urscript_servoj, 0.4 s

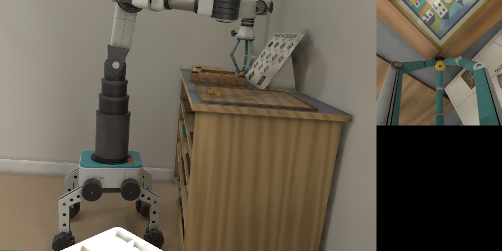R joints 90 40 -80 90 -95 96 -129, 576 -136 872, 0 0 -100, 100 -4 0, 18, tips 0 -14 199, 14 9 199, -14 9 199. Torso joints 269. Base. Camera -66 -1784 1016, 23 94 -23, 97 -22 8
servoj([1.5746, 0.6908, -1.3913, 1.5638, -1.6587, 1.6838, -2.2451])
rq_move(228)
set_thumb([0.000, -0.014, 0.199])
set_index([0.014, 0.009, 0.199])
set_middle([-0.014, 0.009, 0.199])
set_torso([0.269])
set_base([0.000, 0.000, 0.0000])

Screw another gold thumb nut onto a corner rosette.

servoj([1.5492, 0.6803, -1.3565, 1.5569, -1.6805, 1.7040, -1.1522])
rq_move(250)
set_thumb([0.001, -0.006, 0.197])
set_index([-0.009, 0.000, 0.190])
set_middle([0.005, 0.004, 0.192])
set_base([0.000, 0.000, 0.0001])
